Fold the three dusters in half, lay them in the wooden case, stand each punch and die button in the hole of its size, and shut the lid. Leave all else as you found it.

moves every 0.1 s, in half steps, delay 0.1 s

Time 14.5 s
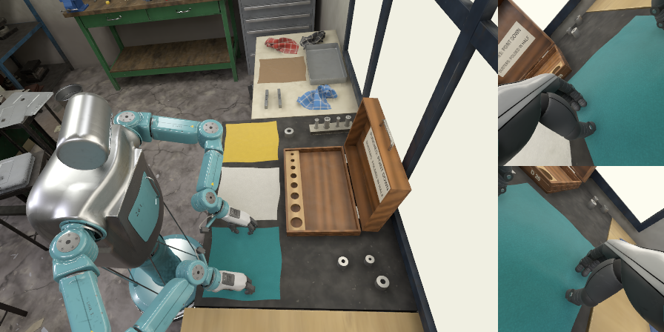C550 R462747325500600500600500494031t515525624i521570625m504573625e398682266 L465747377500600499400500506028t516473623i521432625m504427625e441691452

R496504501t501513496i499491498m500491498 Lt499512503i500492502m500502501
R497504499i500495499m500492499 Lt498514505i500491504m500497502
Rt500499502i500499500m500496500 L498506501t499515505i501491503m500500502
R500504500t499495503i500501501m500498501 L500508500i501495502
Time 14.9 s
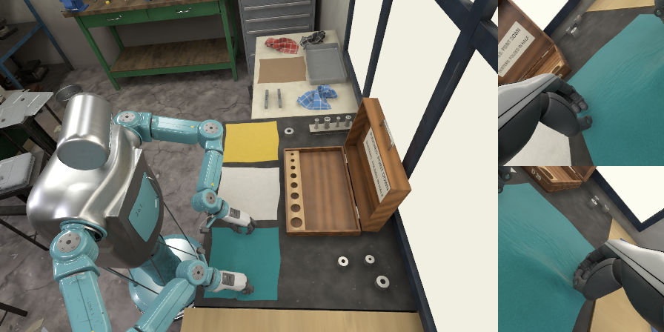C550 R462748325500600500600500494000t517545618i520557622m504564623e398682266 L465747377500600500400500506020t516469623i521436624m504432624e441691452

R500506500t499493504i500502502 Lt500505501
Rt499493503i500503502m500499502 Lt500505501i500495501m500500501
R499508498t499494502 L498508501t500506501
Lt500501500i500499500
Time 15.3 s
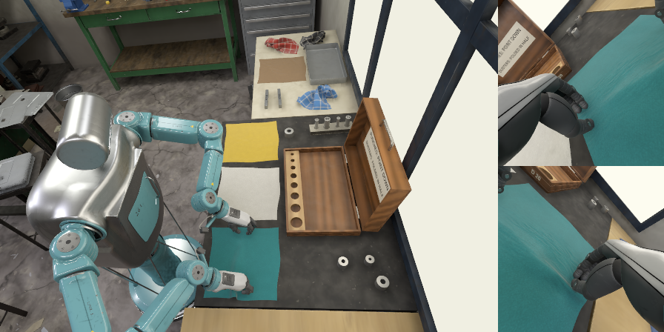C550 R462748325501600500600499494005t516539622i520557623m504562624e398682266 L465747377500600499400500506022t515471624i521435625m504433625e441691452

R497508499t499493502i501505502m500501501 Lt500495499i500504499m500502499
Rt499491502i501507502m500503501 Lt500490498i500507499m500503499
Rt500491502i501507502m500504501 Lt501487497i500509498m500504499
R499506498t500490502i500508501 L500506500
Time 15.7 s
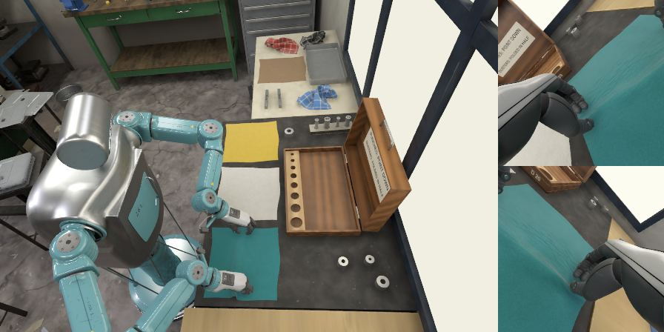C550 R462748325501600500600499494009t515536623i521559624m504563624e398682266 L465747377500600499400500506017t515468623i521437625m504433625e441691452

Rt500489503i500509502m500504502 Lt500496499i500505499
Rt499493502i500505502m500500502 L497506499t500495498i499505498m500504499
Rt500498501i500501501m500501501 Lt500496499i500503499
Rt500504499i500497499m500499499 L497508499t500497500
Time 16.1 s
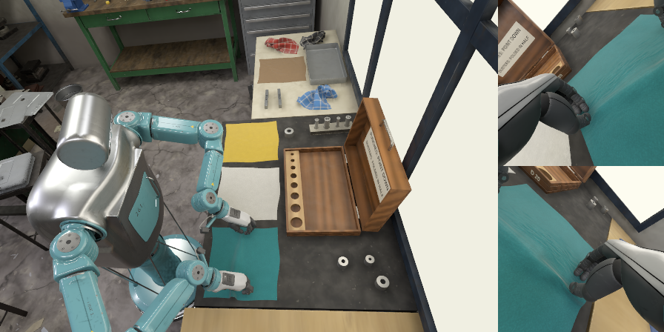C550 R462747325501600500600499494014t516534623i521562625m504563625e398682266 L465747377500600499400500506004t516459621i521444623m504435624e441691452

Rt500506499i500495499 Lt500500501i500500501m500503500
Rt500504499i500497499m500499500 Lt500502501i500499501
R498506501t500502500 Lt500504501
Rt500505499i500494499m500498500 L496508501t500499500i500501500m500504500
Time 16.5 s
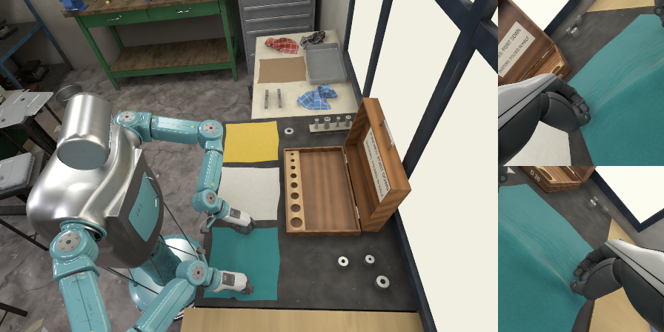C550 R462747325501600500600499494009t516538623i521561625m504563624e398682266 L466748377501600499400501506003t516458622i521444623m504436624e441691452

Rt501511496i500491497m500496498
R497508499t502519492i499485495m500493498 Lt501491497i500506498m500506499
Rt502518491i499485494m500493497 Lt502484493i499511496m501509498
Rt502512495i499488496m500495499
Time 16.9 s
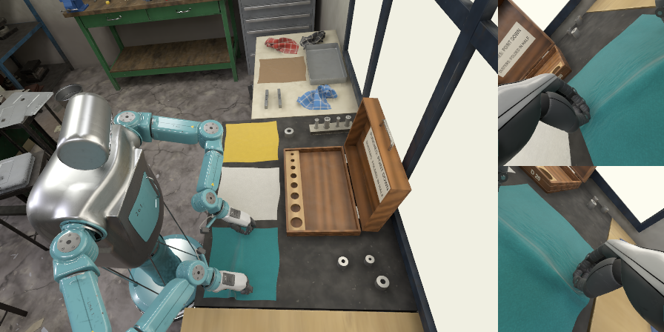C550 R462748325501600500600499494000t516548619i521556623m504558623e398682266 L466748377501600499400501506000t516456621i521446623m504438624e441691452

R500500500500500500500t500487505i501506502m500503503 L500500500500500500500t501489495
Rt500492504i501501501m500504503 Lt502489495m500504499
Rt501504499i500494498m500499500 Li500511496
Rt502518492i499488495m500495498
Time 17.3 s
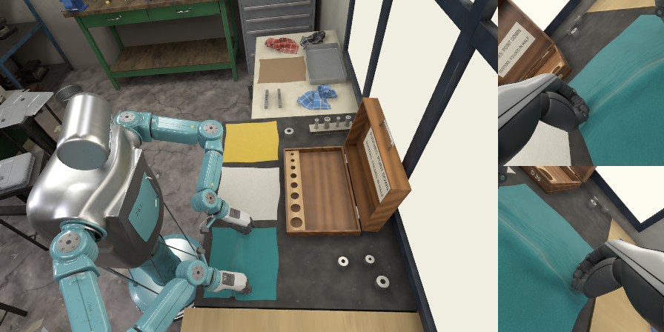C550 R462748325501600500600499494000t515541623i521557624m504557624e398682266 L465748377501600500400501506000t515453620i520446624m505445622e441692452

Rt502518492i499488495m500494498 Lt503488495i500512495
Rt500489503i501504502m500504502 Li499511496m500502500
R500498500t500485504i501508503m500508503 L499498498t502491497i499509497m500501500
R501490497i501509502m500508502 L499490498t501498500i499504499m500498501
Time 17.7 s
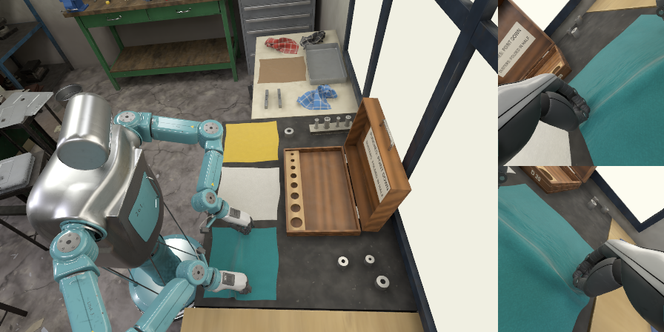C550 R462748325501600500600499494000t515543622i521555624m504555624e398682266 L465747377501600499400501506000t515453620i521446624m505446623e441691452

R501482497501500497500t500492501i501509501m500506501 L500482500501500497500t500508502i500497500m500495501
R497476499499500496500t500491500i500509500m500508500 L497476499501500494500t500519503i500487501m500488502
R494476502499500496500t500497500i500501500m500502500 L493476500t500512503i500494501m500495502
R496482501t500493500i500504500m500506500 L493484500t500512502i500491501m500493501
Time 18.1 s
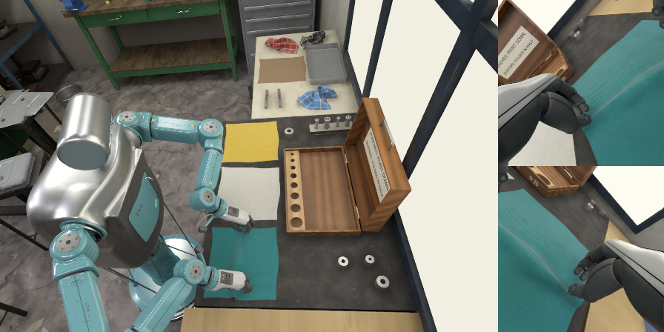C550 R462744325503600500600497494021t515529624i521567626m504565625e397681266 L465744376503600500400503506012t515465623i521439625m504438625e441690452

R497492499t500490500i500508500m500510500 L496492501t500511500i500490500m500491500
R498498501t500485500i500514500m500515500 Lt500515500i500485500m500485500
Rt500482500i500517500m500517500 Lt500518500i500483500m500483500
R500500500t500482500i500518500m500517500 Lt500518500i500483500m500482500
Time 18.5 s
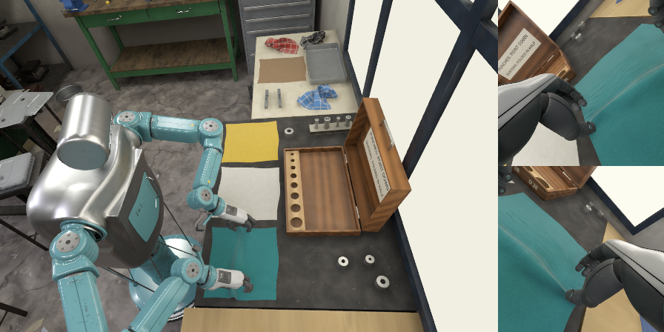C550 R461742325503600500600497494044t515517624i521577626m504577625e396680265 L464742377503600500400503506039t515480624i521426625m504426625e441689451

Rt500481500i500518500m500517500 Lt500519500i500483500m500483500
Rt501485500i500513500m500514500 Lt500517500i500483500m500483500
Li500489500m500489500
Rt500497500
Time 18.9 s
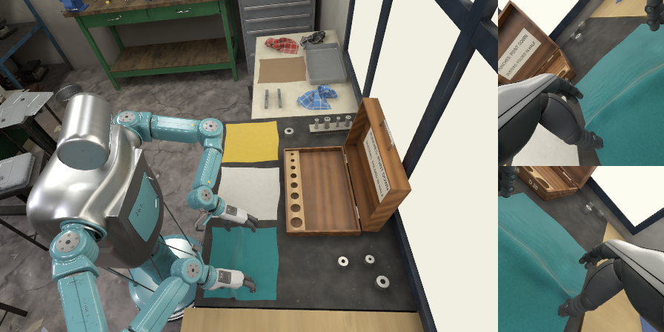C550 R461742325503600500600497494087t515496624i522598626m504597626e396680265 L464742377503600500400503506084t515502625i521403626m504404626e441689451

hold
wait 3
R500502500 L500502500
R498512501 L500512500
R498520501 L498520501
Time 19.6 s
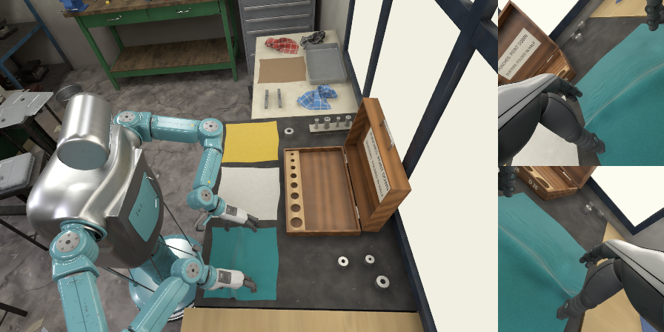C550 R461742325503600500600497494089t515494624i522599626m504599625e396680265 L464742377503600500400503506090t515505625i521401626m504401625e441689451

R498522501 L498522501
R500520500 L500518500
L500512500
hold
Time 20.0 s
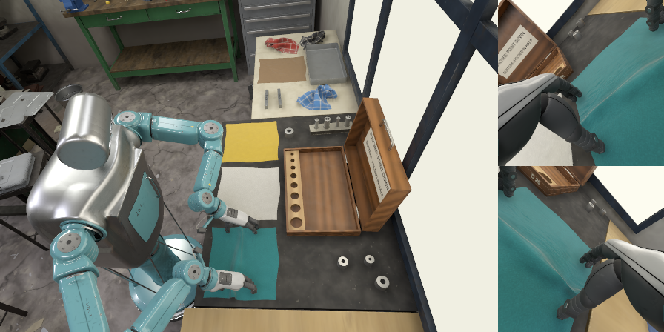C550 R461747325503600500600497494089t515494624i522599626m504599625e396682266 L464746377503600500400503506090t515505625i521401626m504401625e441692451

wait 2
R499502498 L500502500
R499506498499500503500 L500504500501500502500
R500508500 L500506500
R501506502 L500508500
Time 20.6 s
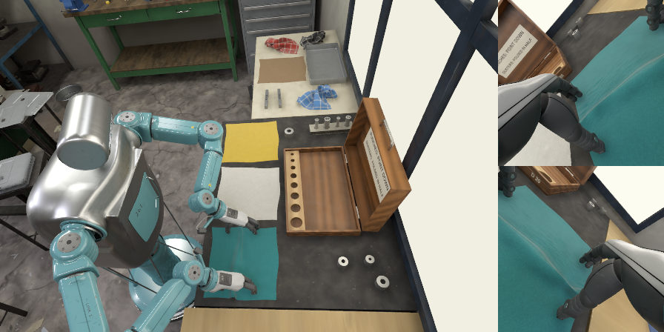C550 R461747325503600500600497494089t515494625i522599626m504599625e396682266 L464747377503600500400503506090t515505625i521401626m504401625e441692451

R500508500
Rt501500500 Lt501500500
hold
Rt501501500m500499500 Lm500501500
Rt501503501 L500506500t501498500
Rt501513502i499493501m500496500 Lt501488502i500507501m500504500
Rt501523502i499487502m500493500 Lt501478502i499514502m500508500
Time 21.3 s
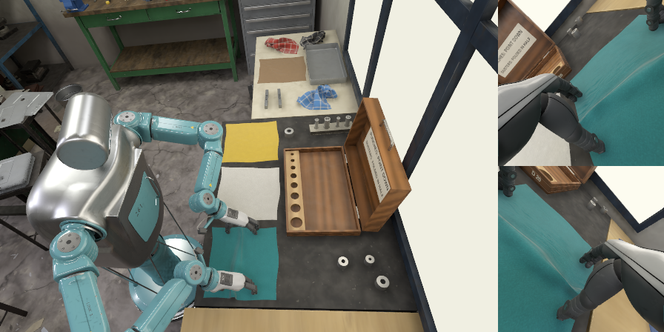C550 R461747325502600500600498494090t515494624i522599626m504599625e397683266 L464747377502600500400502506090t515506624i521401626m504401625e441692451

R500506500t501529501i499485501m500491500 Lt501472501i499516501m500510500
R502506499t502539498i499480500m500488500 L503508501t502463498i499519500m500512500
Rt503535496i500483498m500490499 L506508501499500498500t503466496i500516499m500509499
Rt503532494i500486498m500491499 Lt503470495i500513498m500509499
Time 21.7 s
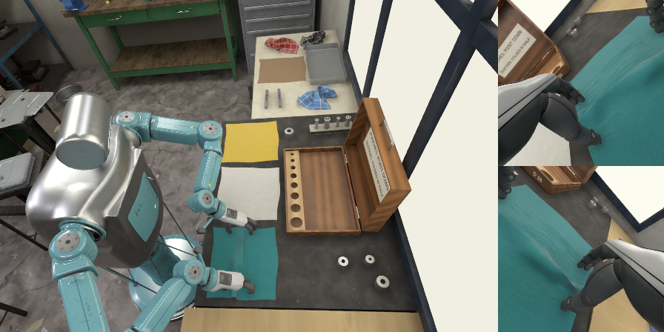C550 R460747326501600500600499494062t514509626i520582627m504589625e397682266 L463747376501600500400501506062t514492626i520418627m504411625e441692451

R508506497t503529491i500483495m500483498 L508508502t503475492i500515495m500515498
Rt501513495i500491497m500489499 Lt501491496i500508497m500510499
Rt499487503i500507501m500501501 Lt499514502i500494500m500498500
Rt498465506i501524503m500514502 L498500501t498532505i501479502m500487501
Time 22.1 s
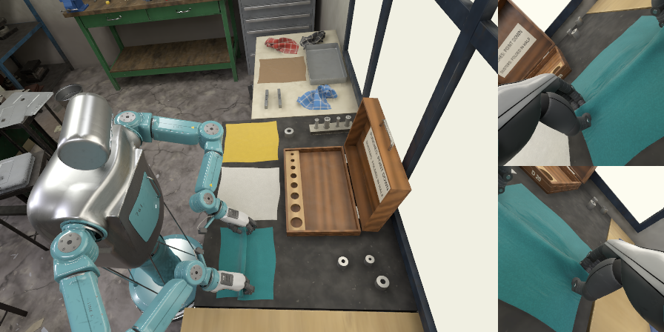C550 R461748325502600500600498494009t517543619i520562623m504573624e397683266 L464748377502600500400502506015t517460619i520435623m504425624e441693452

Rt499465505i501524502m500516502 Lt498532504i501478502m500486502
Rt499475501i501521499m500514500 Lt499524501i501480500m500489501
Rt500480499i500508499m500505499 Lt500520500i500493500m500496500
Rt500483499i500501500 Lt500517499i500499500
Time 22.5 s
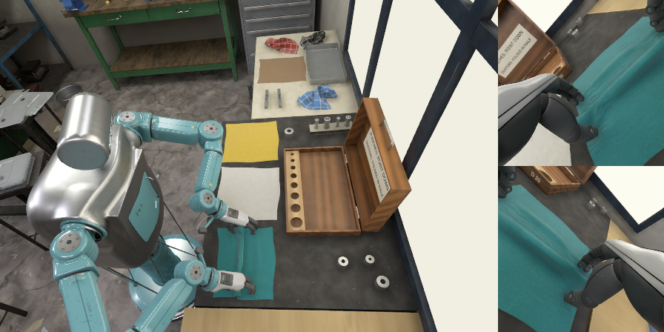C550 R462747325502600500600498494059t515514625i521588626m504589626e397682266 L464747377502600500400502506060t515486624i521411625m504411625e441692452

Rt500486498m500499500 Lt500514499i500502500m500501500
Rt500490499 L497506499t500510499
R497506499 Lt500501500
Rt500507501i500497500m500498500 L497506499t501492501i500503500m500502500
